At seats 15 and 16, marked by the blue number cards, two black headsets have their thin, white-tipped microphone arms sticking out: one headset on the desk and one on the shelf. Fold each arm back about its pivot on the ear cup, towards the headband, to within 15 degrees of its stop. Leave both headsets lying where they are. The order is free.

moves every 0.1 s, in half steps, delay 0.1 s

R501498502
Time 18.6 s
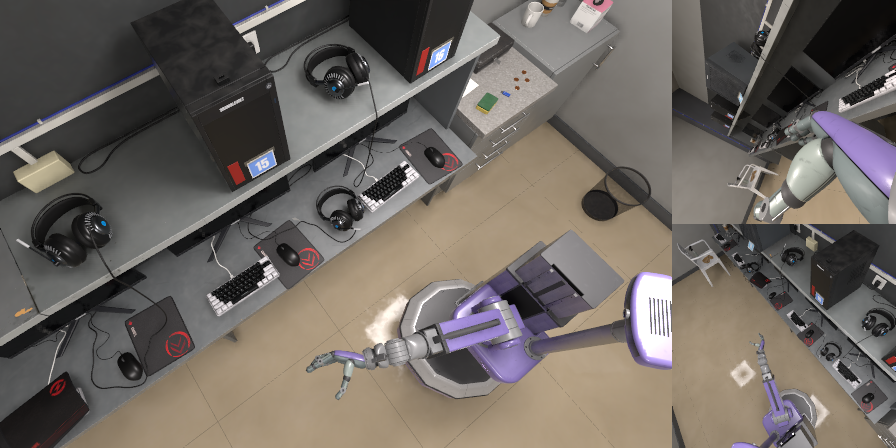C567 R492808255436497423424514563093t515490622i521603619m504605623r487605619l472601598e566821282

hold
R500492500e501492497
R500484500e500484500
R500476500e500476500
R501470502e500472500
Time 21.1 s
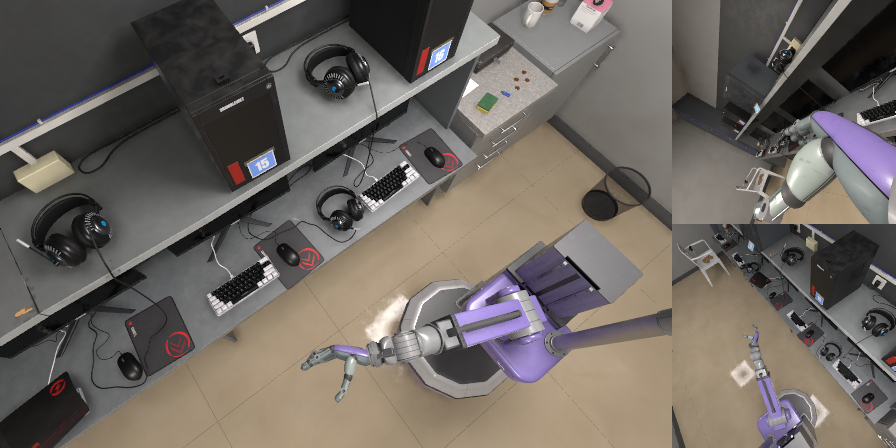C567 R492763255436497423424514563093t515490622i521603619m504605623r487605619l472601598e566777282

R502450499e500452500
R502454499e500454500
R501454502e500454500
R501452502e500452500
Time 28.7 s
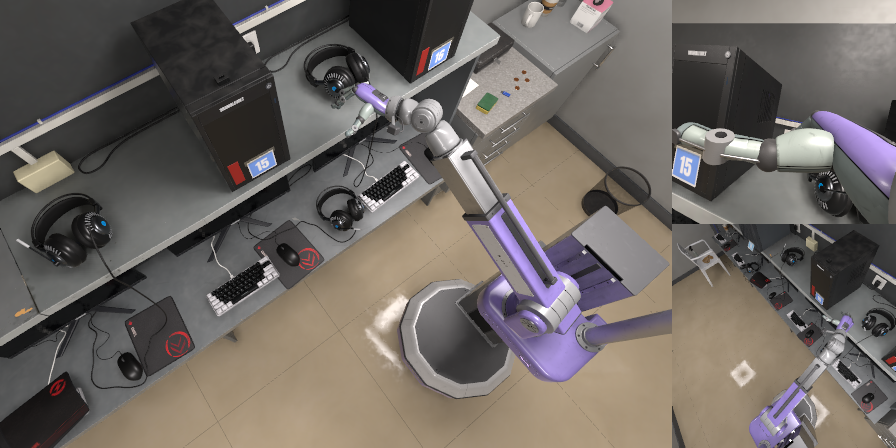C567 R504714425426567503451443566054t608494571i522567623m504560623r487563620l473574608e571711390

R518508608521508493500t502502497
R515510607521508493500t502502497
R513512608521508493500t502501497
R513518606521508493500t502501497
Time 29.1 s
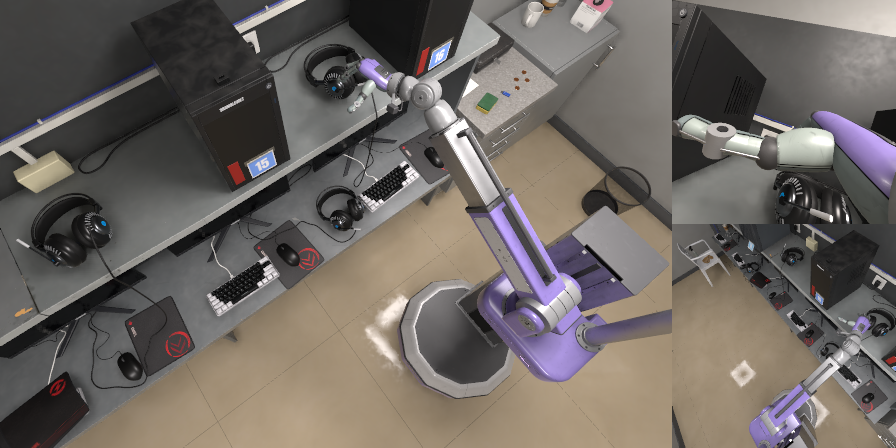C567 R507716449430569517451436559052t611496567i522567623m504560623r487563620l473574608e572711407

R512516591519508493500t502501496
R509516573515506495500t502502496
R505508543509504497500t502502497
R502502518t502502496
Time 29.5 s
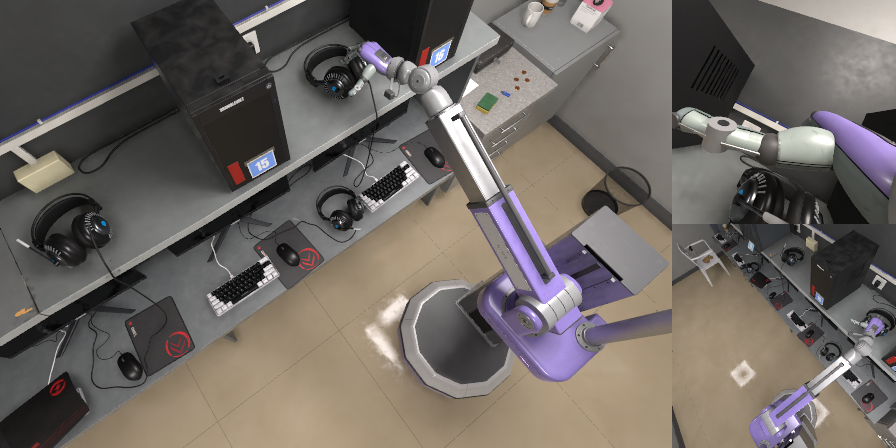C567 R509719467434569528451431554051t613498562i522567623m504560623r487563620l473574607e571715421

Rt502500496
Rt502499495
Rt502499495l501500500
Rt502500496
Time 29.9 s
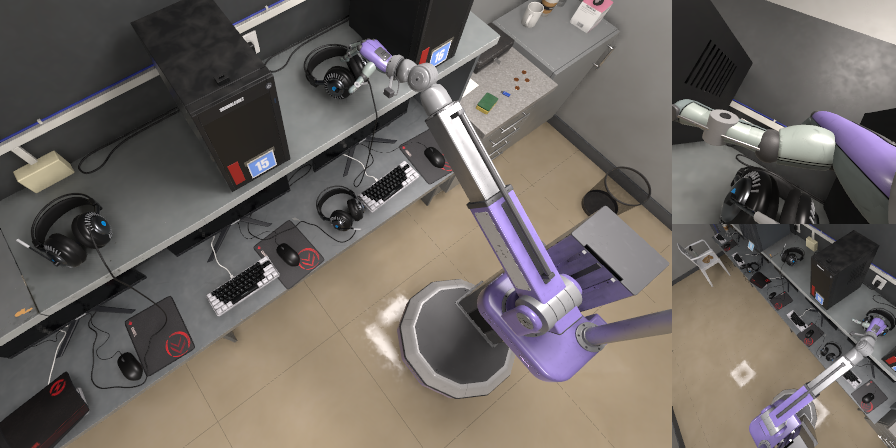C567 R509720469434569529451431553050t616498557i522567623m504560623r487563620l473574607e571715423

Rt502501496
R499498492t502502495
Rt502504493
Rt502505492
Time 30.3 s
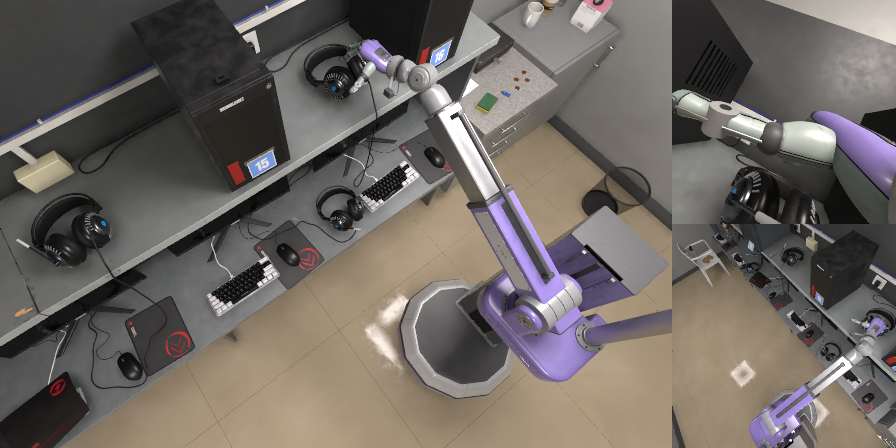C567 R509720468434569529451431553049t619500551i522567623m504560623r487563620l473574607e571715423

R501498496t502504493
Rt502503495
Rt501502496
R497502510500502500500t501502495
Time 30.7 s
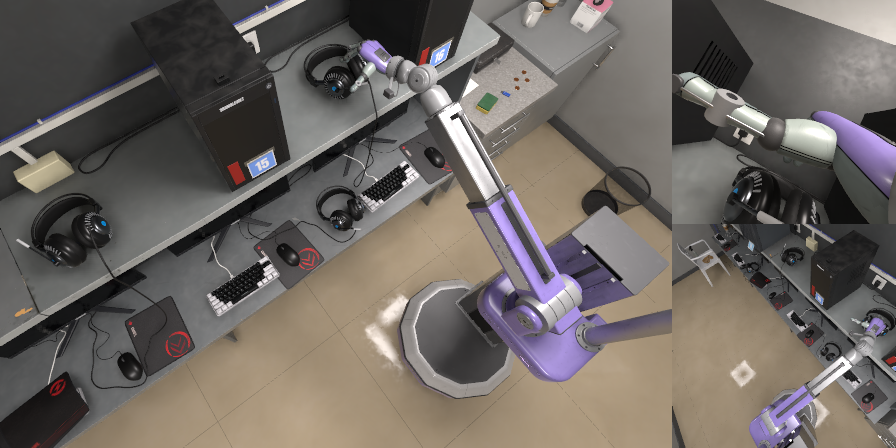C567 R509720468434569529451431553043t621505542i522567623m504560623r487563620l473574607e571715423

R489510529499504498500
R477518549496504495500
R463522558495502491500
R460530555491498488500
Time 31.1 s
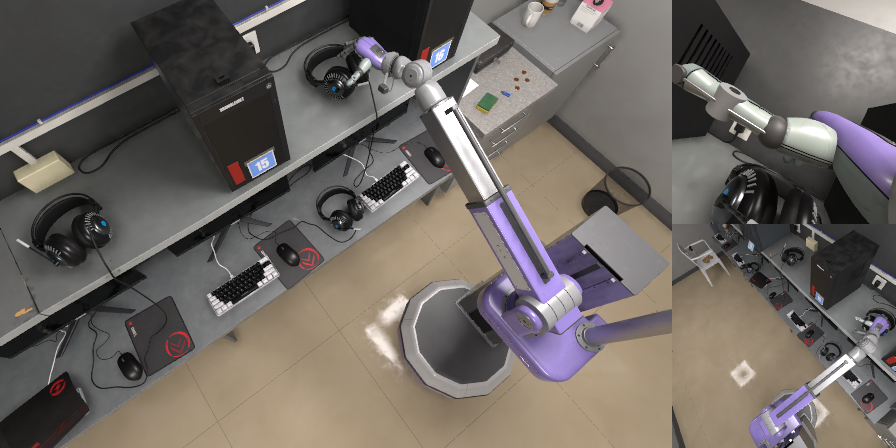C567 R506723475436571529451433556042t622507538i522567623m504560623r487563620l473574607e568716427

R465542544491496486500
R479550529491498486500
R490554512491498488500
R501552497491498488500
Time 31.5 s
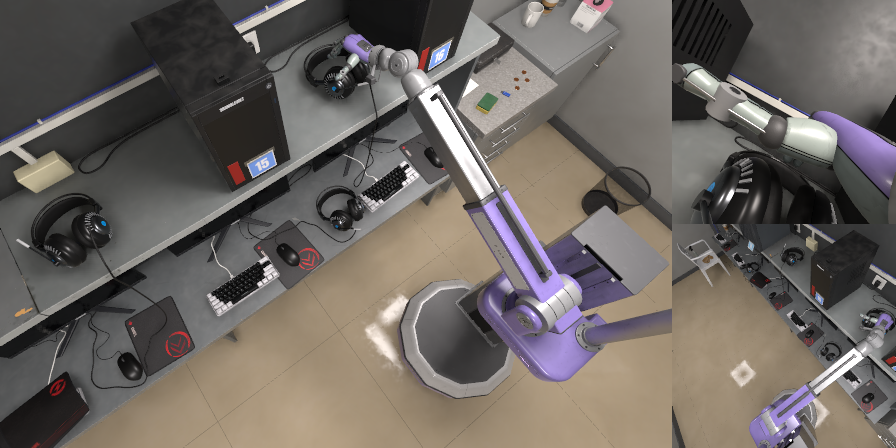C567 R500732484443579523444442559042t622507538i522567623m504560623r487563620l473574607e560718439

R509542488492496490500
R518524479493498492500
R524510472
R529500468499500496500
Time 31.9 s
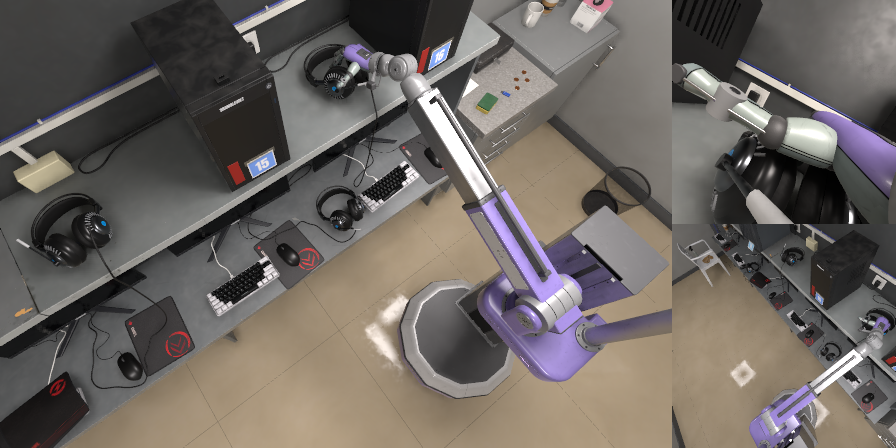C567 R503740481448583517439449561042t622507538i522568623m504560623r487563620l473574607e562722438

R528498466i499504500l501499500
R528498466i499507500l501498500
R528498466i499507500l501497500
R528498466i500507500l502497500
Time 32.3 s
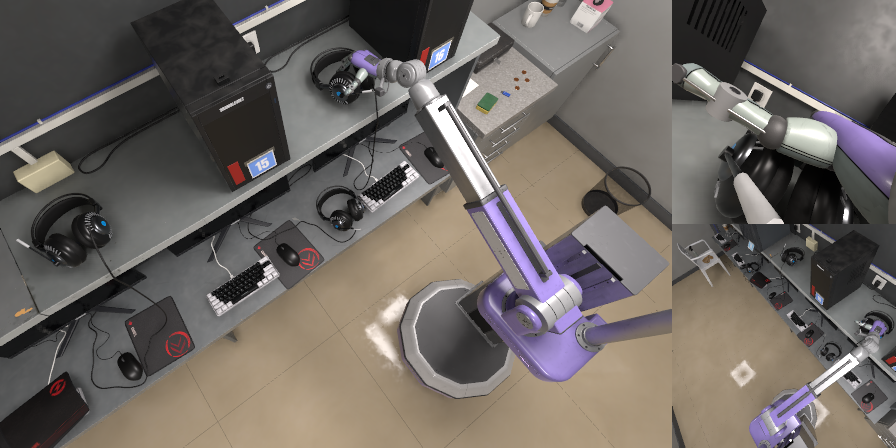C567 R508740475449584517439450561045t622507538i521573624m504560623r487563620l473574607e566722434

R530498466i501502500l502497500
R527498469i501493499
R520500478i501489499
R512500485l501500500
